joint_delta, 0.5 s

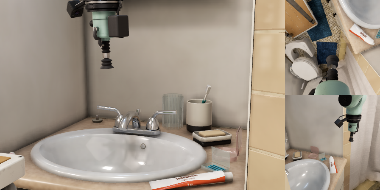R joints -83 26 0 112 0 39 96, 393 428 269, 1 5 -100, 24 97 5, 40. Camera 654 -124 324, -33 93 -17, 94 33 -1

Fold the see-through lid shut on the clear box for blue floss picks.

R515661460331532460624500
